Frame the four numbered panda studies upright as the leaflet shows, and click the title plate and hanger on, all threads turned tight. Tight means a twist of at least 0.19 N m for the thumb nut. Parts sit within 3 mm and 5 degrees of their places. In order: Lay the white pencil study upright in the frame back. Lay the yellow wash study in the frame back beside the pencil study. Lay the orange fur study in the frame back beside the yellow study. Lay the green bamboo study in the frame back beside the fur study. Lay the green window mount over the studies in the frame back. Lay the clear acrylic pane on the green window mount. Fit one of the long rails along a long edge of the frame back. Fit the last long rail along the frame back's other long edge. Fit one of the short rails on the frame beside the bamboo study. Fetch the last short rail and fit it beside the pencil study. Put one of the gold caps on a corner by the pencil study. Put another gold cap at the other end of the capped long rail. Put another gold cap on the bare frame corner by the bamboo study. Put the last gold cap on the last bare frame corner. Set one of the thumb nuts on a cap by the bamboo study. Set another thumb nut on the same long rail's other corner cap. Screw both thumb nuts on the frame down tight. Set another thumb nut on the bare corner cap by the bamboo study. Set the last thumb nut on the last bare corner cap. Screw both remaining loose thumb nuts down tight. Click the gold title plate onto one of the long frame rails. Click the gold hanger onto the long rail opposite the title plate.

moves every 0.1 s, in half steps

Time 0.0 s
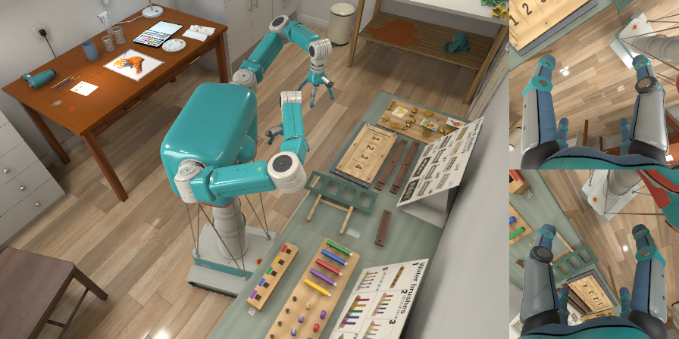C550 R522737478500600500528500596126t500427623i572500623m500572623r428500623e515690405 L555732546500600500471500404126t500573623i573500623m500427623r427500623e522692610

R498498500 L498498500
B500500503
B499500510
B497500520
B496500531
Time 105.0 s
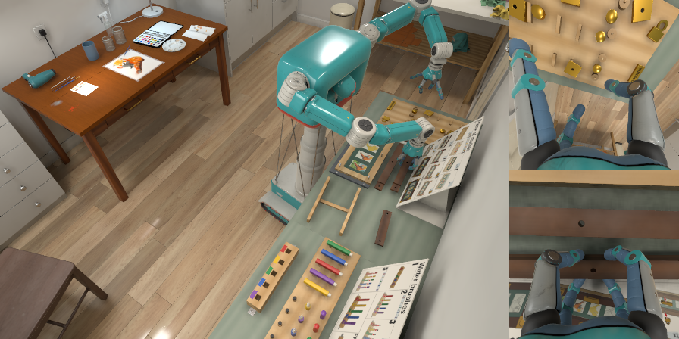C550 R663804510500600500598500522043t500472622i528500622m500529623r471500622e593738493 L701771599500600500413500451045t500529623i596500609m500471623r404500608e692702670

R494446504e494466480
R484448510
R462462522
R438480535500502500500
R422490543
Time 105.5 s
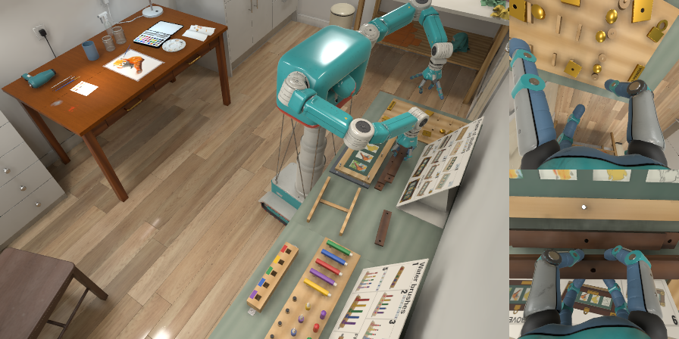C550 R655793514501600500598499522043t500472622i528500622m500529623r471500622e589732485 L701771599500600500413500451045t500529623i596500609m500471623r404500608e692702670

R416494547
R411496551
R409498553500502502500
R411498553e478504480
R413496551
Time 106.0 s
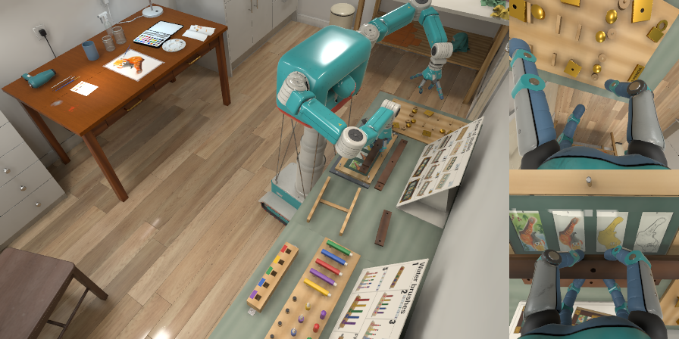C550 R629793529500600500598500520043t500472622i528500622m500529623r471500622e580735476 L701771599500600500413500451045t500529623i596500609m500471623r404500608e692702670

R416496547
R420500545500502502500
R442500533
R466500522
R486500510
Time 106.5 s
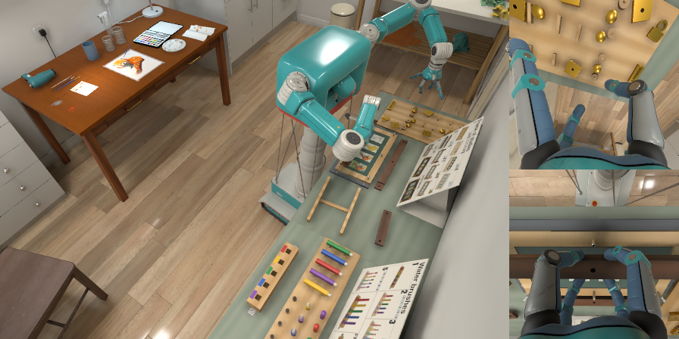C550 R613794538500600499598500519043t500472622i528500622m500529623r471500622e578737475 L701771599500600500413500451045t500529623i596500609m500471623r404500608e692702670

hold
hold
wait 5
R494498504
R488500508
R482502512500500498500
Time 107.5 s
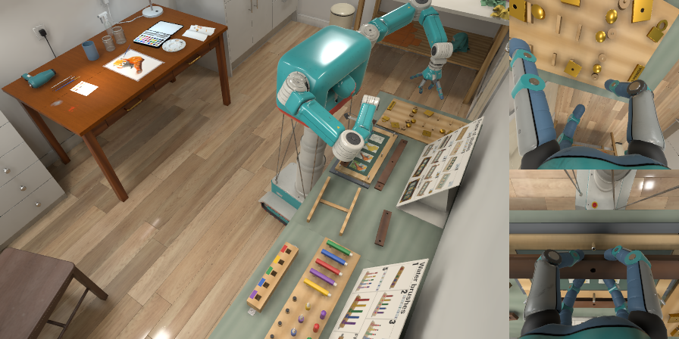C550 R612794539499600500598501519043t500472622i528500622m500529623r471500622e578738475 L701771599500600500413500451045t500529623i596500609m500471623r404500608e692702670

R478502516
R482502512
R490500508
R496500504
hold
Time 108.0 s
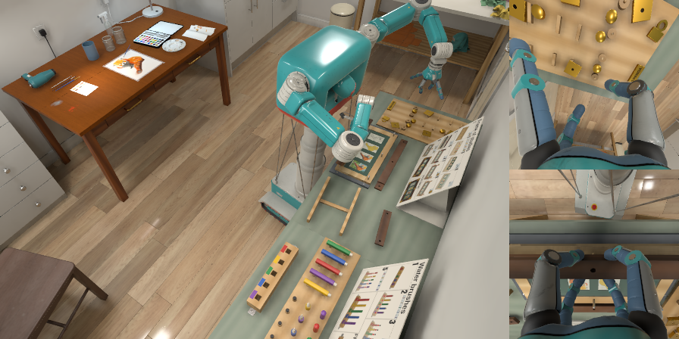C550 R608795541500600500598500519043t500472622i528500622m500529623r471500622e578739476 L701771599500600500413500451045t500529623i596500609m500471623r404500608e692702670

hold
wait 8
R500498502
R500500502
R498504500
R498506500
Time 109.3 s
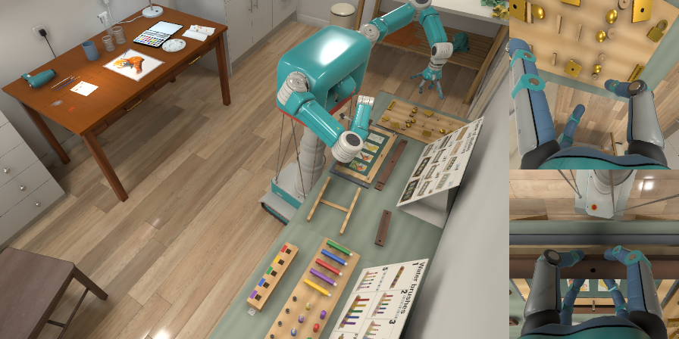C550 R609796541500600500598500519043t500472622i528500622m500529623r471500622e578740476 L701771599500600500413500451045t500529623i596500609m500471623r404500608e692702670

R500508500
R500510502
R498512502
R498516500
R498516500
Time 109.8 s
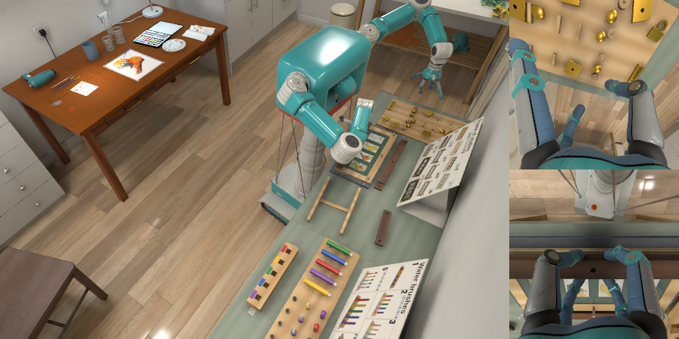C550 R609801541500600500598500519043t500472622i528500622m500529623r471500622e577742476 L701771599500600500413500451045t500529623i596500609m500471623r404500608e692702670

R498516502
R500512502
R500506500
hold
R498500500
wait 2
Rt500511496i484500494m500483494r516500494
Rt500499500i499500500m500499500r501500500
Rt500499500i501500500m500501500r499500500
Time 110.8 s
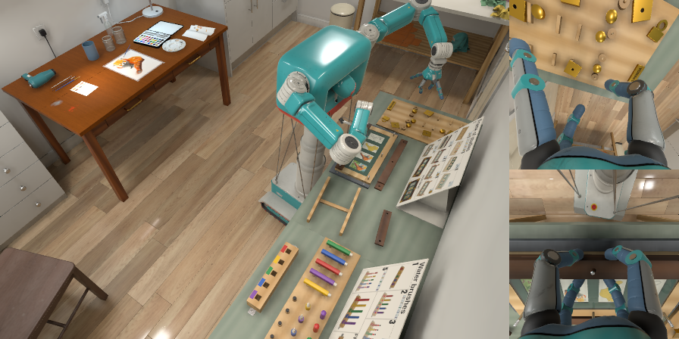C550 R609803541500600500598500519047t500470623i530500623m500530623r470500623e577744477 L701771599500600500413500451045t500529623i596500609m500471623r404500608e692702670

Rt500498500i502500500m500502500r498500500
Rt500497500i503500500m500503500r497500500
Rt500497500i503500500m500503500r497500500
Rt500497500i503500500
Rt500499500i501500500
Rt500499500i502500500m500502500r499500500
Rt500499500r499500500
Rr499500500
Rr499500500
hold
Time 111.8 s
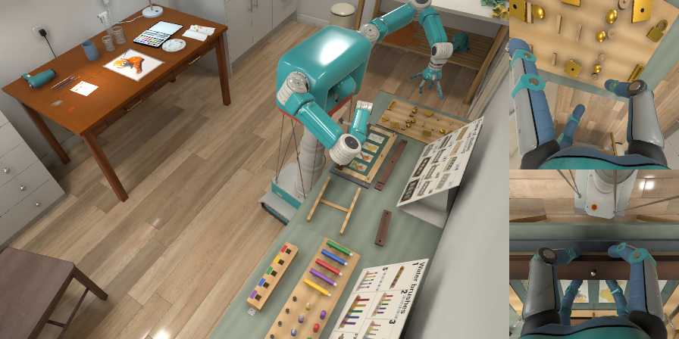C550 R609803541500600500598500519057t500465623i535500623m500535623r465500623e576744477 L701771599500600500413500451045t500529623i596500609m500471623r404500608e692702670

R500492502t500498500i502500500m500502500r498500500
R500480502
R500466500
R504452496
R520452486i500500501m500499500
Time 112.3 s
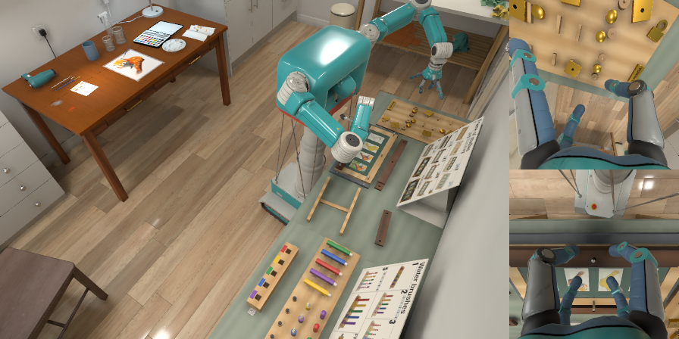C550 R610795541500600500598500519060t500463623i537500623m500537623r464500623e577740476 L701771599500600500413500451045t500529623i596500609m500471623r404500608e692702670

R544464470
R566480457i499500500
R581490447
R587494441
R589496441
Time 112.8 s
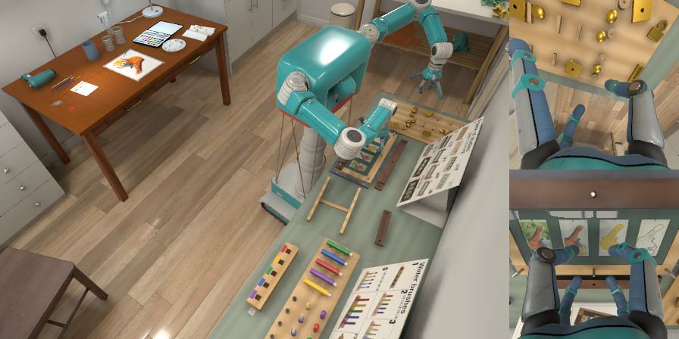C550 R630792527500600500598500519059t500463623i536500623m500536623r463500623e579734475 L701771599500600500413500451045t500529623i596500609m500471623r404500608e692702670

R587496443
R585496445
R570498455
R546498470500500500500
R522498484
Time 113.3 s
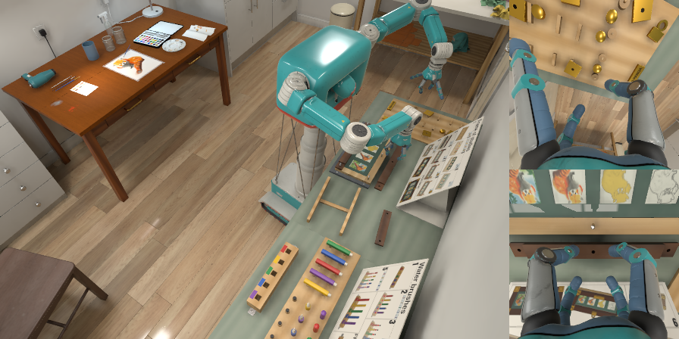C550 R648792515499600500598500519059t500463623i536500623m500536623r463500623e585733480 L701771599500600500413500451045t500529623i596500609m500471623r404500608e692702670

R506500494
R500502500
hold
hold
hold
R498508500
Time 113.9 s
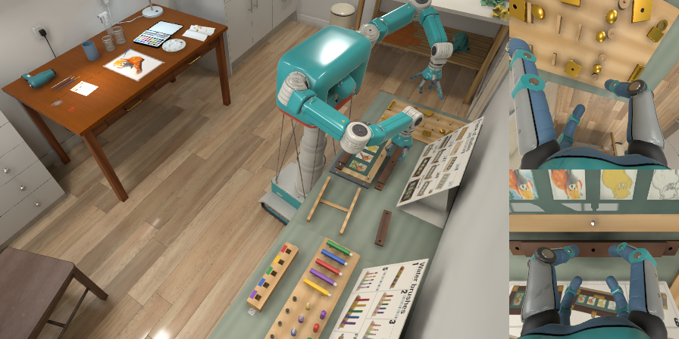C550 R649792515500600500598500519059t500463623i536500623m500536623r463500623e585733481 L701771599500600500413500451045t500529623i596500609m500471623r404500608e692702670

R496520500
R496536502500500498500
R498546502e496520504
R498544500
R498534500
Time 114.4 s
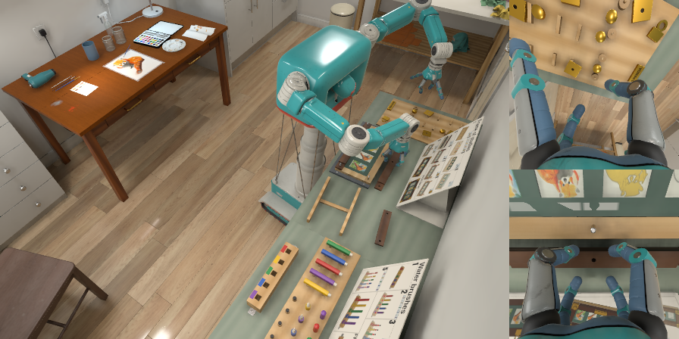C550 R649802515501600500598499519059t500463623i536500623m500536623r463500623e584737481 L701771599500600500413500451045t500529623i596500609m500471623r404500608e692702670

R498526502
R500518502
R500510500
R498506500
hold
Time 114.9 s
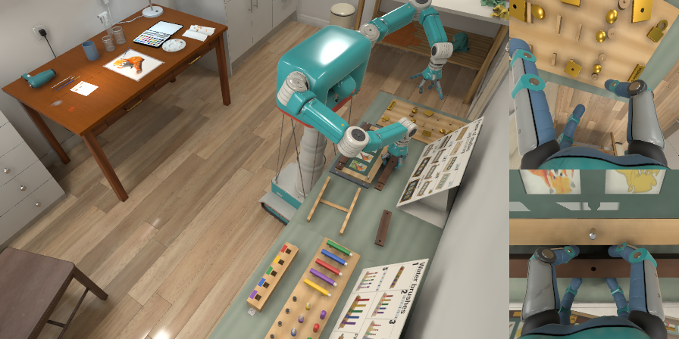C550 R649807515501600500598499519059t500463623i535500623m500536623r463500623e584740483 L701771599500600500413500451045t500529623i596500609m500471623r404500608e692702670

Ri501500500
Rt500503500i497500500m500496500r504500500
Rt500504500i496500500m500495500
Rm500495500r504500500
Rt500504500i496500500m500495500r504500500
Rt500504500i496500500m500495500r504500500
Ri501500500m500501500r504500500
Ri495500499m500494499r505500499
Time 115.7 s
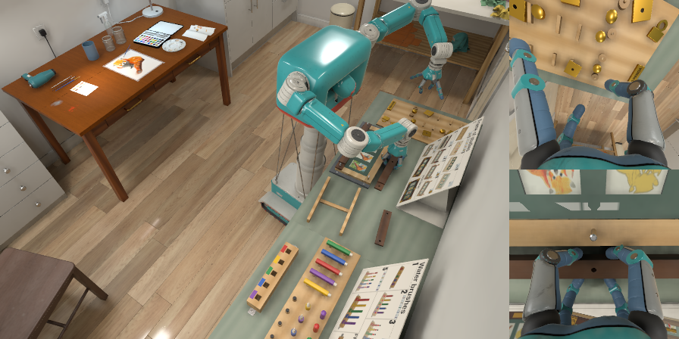C550 R648808514501600500598499519049t500469623i531500623m500531623r469500623e584741483 L701771599500600500413500451045t500529623i596500609m500471623r404500608e692702670

Rt500511496i482500494m500481493r517500494
Rt500519492i471500487m500470486r528500487
Rt500522490i469500484m500468483r530500485
Ri470500485m500469484
Rt500520491
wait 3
R500494502
R500488502
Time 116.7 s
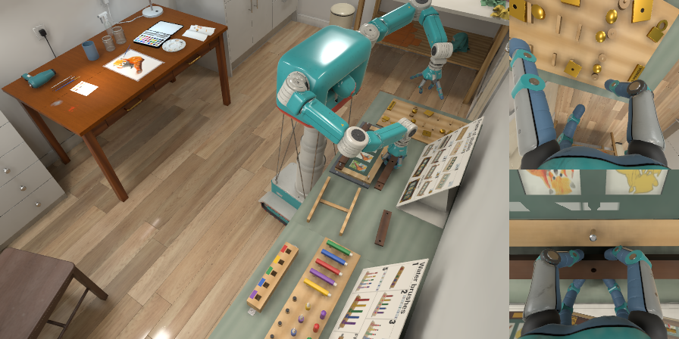C550 R649807515501600500598499519043t500472622i529500622m500528622r472500622e584740483 L701771599500600500413500451045t500529623i596500609m500471623r404500608e692702670

R498482500
R498470500
R500460500
R498450502
R492450504
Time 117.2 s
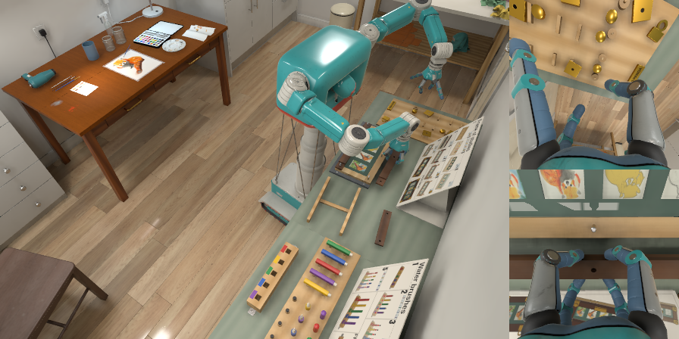C550 R648798515501600500598499519043t500472622i529500622m500528622r472500622e584736481 L701771599500600500413500451045t500529623i596500609m500471623r404500608e692702670

R480458512
R468474520
R468488520500500502500
R476498516
R486500510
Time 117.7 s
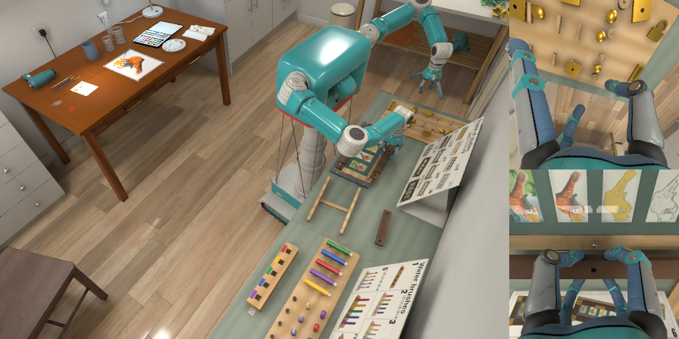C550 R641794519500600500598500519043t500472622i529500622m500528622r472500622e582734478 L701771599500600500413500451045t500529623i596500609m500471623r404500608e692702670

hold
hold
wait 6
R496498504
R490498508
R484500512500500498500e496494494
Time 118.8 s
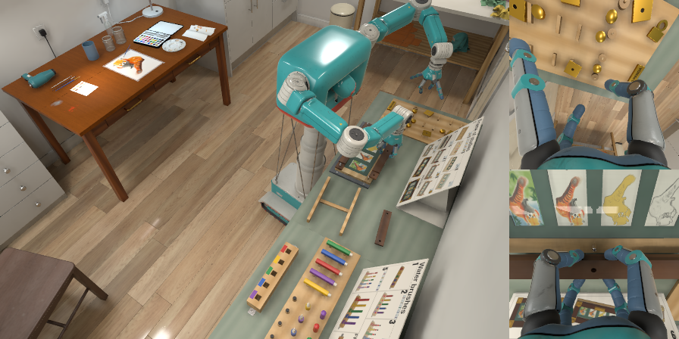C550 R640794520500600500598500519043t500472622i529500622m500528622r472500622e581735478 L701771599500600500413500451045t500529623i596500609m500471623r404500608e692702670

R480500514m501470485e494498494
R484498512m501470485e494504496
R490500508m501470485e496504498
R496500504m501470485
Rm501470485
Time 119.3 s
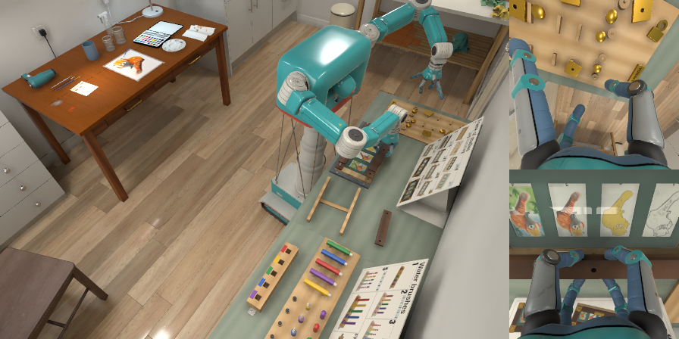C550 R637795522501600500598499519043t500472622i529500622m500528622r472500622e580735477 L701771599500600500413500451045t500529623i596500609m500471623r404500608e692702670

Rm501470485
Rm501470485
Rm501470485
Rm501470485
Rm502470485
R498498502m502470485
R498500502m502470485
R498504500m502470485
R500506500m502470485
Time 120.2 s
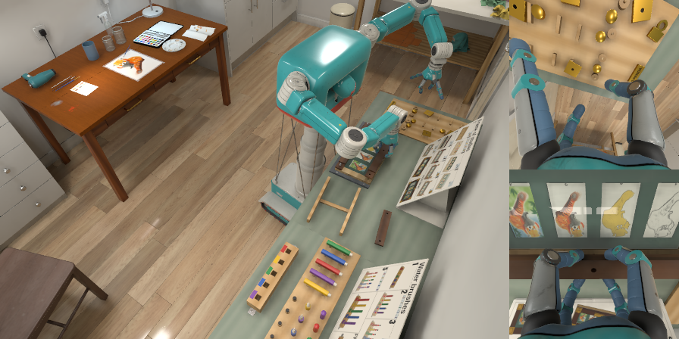C550 R637796522501600500598499519043t500472622i529500622m500528622r472500622e580735477 L701771599500600500413500451045t500529623i596500609m500471623r404500608e692702670

R500508502m502470485
R498510502m502470485
R498512500m502470485
R498516500m502470485
R498516502m502470485
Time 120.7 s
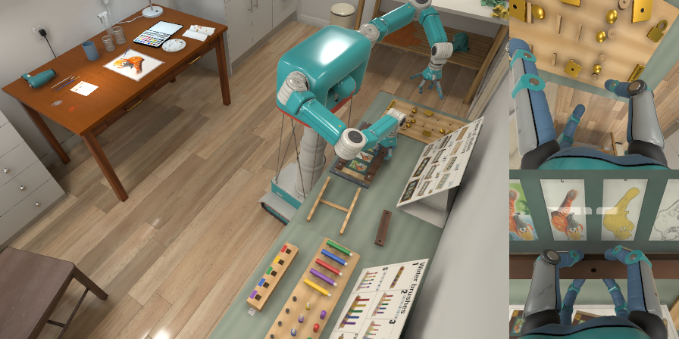C550 R637801522501600500598499519043t500472622i529500622m500528622r472500622e580738477 L701771599500600500413500451045t500529623i596500609m500471623r404500608e692702670

R500514502m502470485
R500510502m502470485r528500487
R498506502m502470485
R498502500m502470485
Rm502470485
Rm502470485
Rm502470485
Rt500515494i476500490m502476490r522500491
Rt500505499i491500498m501491498r508500498
Rt500499500i501500500m500501500r499500500
Rt500498500i502500500m500502500r498500500
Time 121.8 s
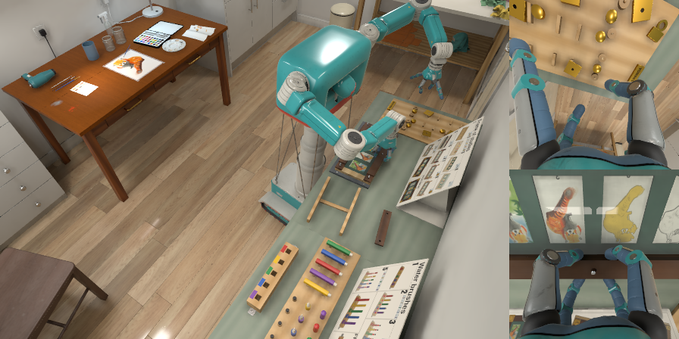C550 R637803522501600500598499519046t500470622i530500623m500530623r470500622e580739478 L701771599500600500413500451045t500529623i596500609m500471623r404500608e692702670

Rt500497500i503500500m500503500r497500500
hold
Rt500498500r498500500
Ri501500500
hold
Rt500501500
Rt500501500i501500500m500502500r499500500
Rt500499500i502500500m500503500
Rr498500500
Rt500496500i503500500m500503500r497500500
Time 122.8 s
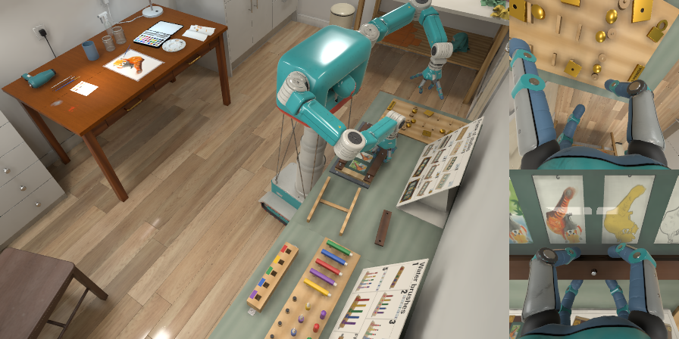C550 R637803522501600500598499519056t500466622i535500623m500535623r465500623e580739478 L701771599500600500413500451045t500529623i596500609m500471623r404500608e692702670

R500488502t500497501
R500476502m500502500r498500501
R498460498
R496450492500504498500t500501500i499500500m500498500r501500500
R492456472500514500500i500500501m500499500r501500500
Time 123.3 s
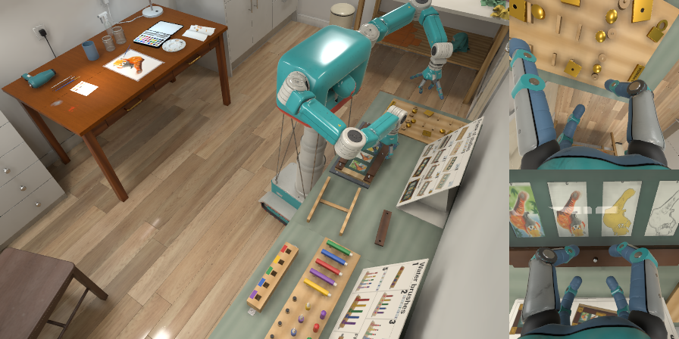C550 R637795521501600500599499517059t500464623i536500623m500536623r464500623e580736476 L701771599500600500413500451045t500529623i596500609m500471623r404500608e692702670

R487470446500524500500
R481484422500532500500
R477494408500540500500
R477498404500542500500
R477498402500544500500e446490465
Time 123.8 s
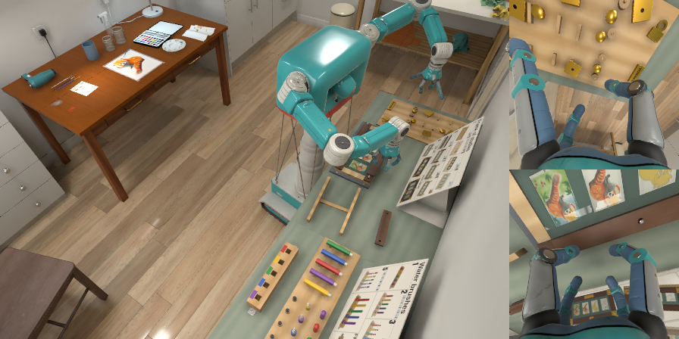C550 R632792497501600500598499483058t500464623i537500624m500536623r464500623e567733466 L701771599500600500413500451045t500529623i596500609m500471623r404500608e692702670

R477498404500542502500
R475496402500542502500
R475496402500544500500
R475498402500544500500
R477496400500544500500
